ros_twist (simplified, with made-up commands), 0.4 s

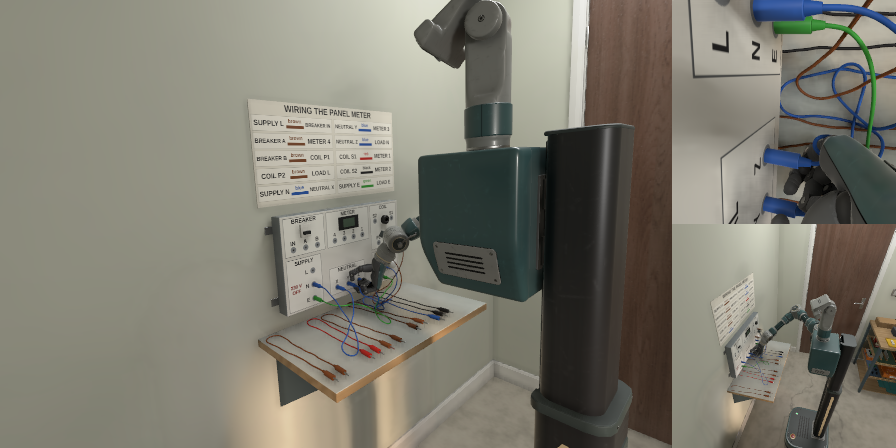R 600 -162 94, 63 71 -33, -4 -40 -92, 9, tips 18 30 106, 17 65 108, 7 43 71, -10 40 65, -21 39 59. Base. Camera -235 580 474, 76 -63 -15, -64 -76 -6

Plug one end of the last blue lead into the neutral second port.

twist: {linear: {x: -0.083, y: -0.004, z: 0.031}, angular: {x: -0.24, y: 0.30, z: -0.28}}
gripper: {position: 0.030}
thumb: {thumb_x: -0.006, thumb_y: -0.020, thumb_z: 0.000}
index: {index_x: -0.005, index_y: 0.028, index_z: -0.003}
middle: {middle_x: 0.000, middle_y: 0.000, middle_z: 0.004}
ring: {ring_x: 0.000, ring_y: 0.001, ring_z: 0.000}
little: {little_x: 0.000, little_y: 0.000, little_z: 0.000}
cmd_vel: {linear: {x: 0.000, y: 0.000}, angular: {z: 0.000}}
